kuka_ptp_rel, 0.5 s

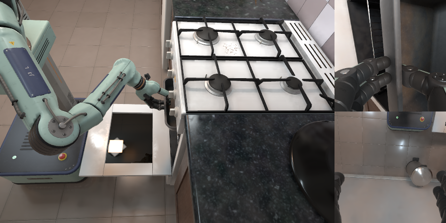R joints -20 12 -2 98 -47 93 -94, 500 -189 1158, 0 0 -100, 0 100 0, 152, tips 0 -92 177, 15 90 178, -15 90 178. L joints 33 104 -76 124 10 -82 -58, 44 724 613, -2 62 -79, 1 79 62, 2, tips 0 16 175, 15 -8 177, -15 -8 177. Torso joints 494. Camera 613 672 1379, -56 7 -82, 4 100 5

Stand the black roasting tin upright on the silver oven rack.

L: PTP_REL {A1 5.41, A2 -1.09, A3 -4.28, A4 -11.26, A5 -7.21, A6 7.07, A7 0.65}
L: GRIP(0.0)
